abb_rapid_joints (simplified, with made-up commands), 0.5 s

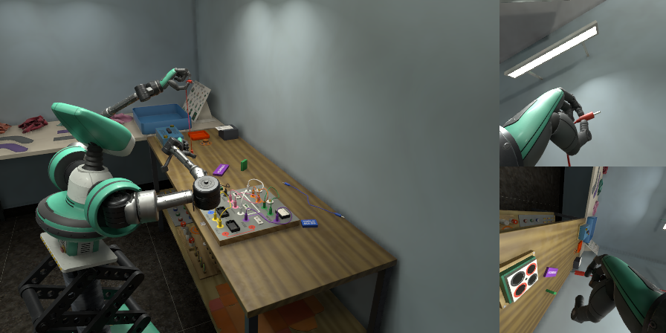R joints 107 30 -77 115 47 -57 -14, 562 81 1028, 86 0 -51, 0 100 0, 25, tips 16 19 106, 16 74 108, 6 44 74, -10 40 66, -21 39 60. L joints 133 56 -79 103 37 -31 75, 620 130 1355, 83 -47 -31, -35 -1 -94, 1, tips 19 -35 106, 19 -56 107, 6 -45 63, -10 -44 55, -22 -42 51. Torso joints 147. Base. Camera -282 -1261 1667, 61 68 -41, 74 -67 0
T_ROB_R: MoveAbsJ [106.9,29.9,-77.3,114.9,46.9,-56.5,-14.3], v10, fine, tool0;
T_ROB_R: g_MoveTo 24.9;
T_ROB_R: Set_thumb [16.4,19.1,106.4];
T_ROB_R: Set_index [16.3,74.2,107.7];
T_ROB_R: Set_middle [5.8,43.9,74.4];
T_ROB_R: Set_ring [-9.7,40.1,66.3];
T_ROB_R: Set_little [-21.5,38.7,59.8];
T_ROB_L: MoveAbsJ [132.5,56.2,-78.6,103.1,37.4,-31.2,75.4], v10, fine, tool0;
T_ROB_L: g_MoveTo 0.6;
T_ROB_L: Set_thumb [19.1,-34.8,106.3];
T_ROB_L: Set_index [18.6,-56.2,107.4];
T_ROB_L: Set_middle [6.3,-44.7,62.9];
T_ROB_L: Set_ring [-10.0,-43.5,55.5];
T_ROB_L: Set_little [-21.9,-42.0,50.6];
Set_torso [147.5];
Set_base [0.0,0.0,0.0];

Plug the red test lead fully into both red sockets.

T_ROB_R: MoveAbsJ [106.9,21.2,-78.4,107.4,41.8,-56.4,-13.6], v100, fine, tool0;
T_ROB_R: Set_thumb [16.4,19.0,106.4];
T_ROB_R: Set_index [16.5,74.0,107.6];
T_ROB_R: Set_ring [-9.8,40.2,66.1];
T_ROB_R: Set_little [-21.3,38.7,59.8];
T_ROB_L: MoveAbsJ [130.8,50.5,-76.5,102.7,32.4,-36.0,79.0], v80, fine, tool0;
T_ROB_L: g_MoveTo 0.4;
T_ROB_L: Set_thumb [19.9,-42.8,102.9];
T_ROB_L: Set_index [19.9,-49.2,103.4];
T_ROB_L: Set_middle [6.2,-44.7,63.0];
T_ROB_L: Set_ring [-10.3,-43.1,54.9];
T_ROB_L: Set_little [-22.2,-41.9,51.1];
Set_base [0.0,0.1,0.0];
